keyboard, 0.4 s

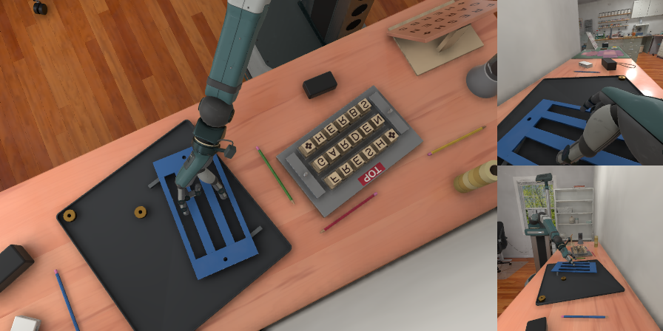R -113 1041 169, 30 72 -62, -92 5 -39, 57, tips 15 -2 125, 15 96 126, 7 43 74. Base. Camera 1849, 0 97 24, 100 0 0

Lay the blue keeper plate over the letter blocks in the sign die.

> f4
